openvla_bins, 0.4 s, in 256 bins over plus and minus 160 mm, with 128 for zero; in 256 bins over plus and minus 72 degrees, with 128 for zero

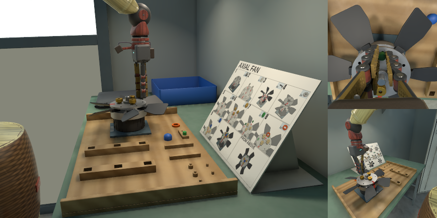R -80 -62 1067, 2 96 28, 28 26 -93, 12. Base. Camera 387, -3 -96 -28

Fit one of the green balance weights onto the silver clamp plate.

128 135 130 128 128 128 18 128 128 128
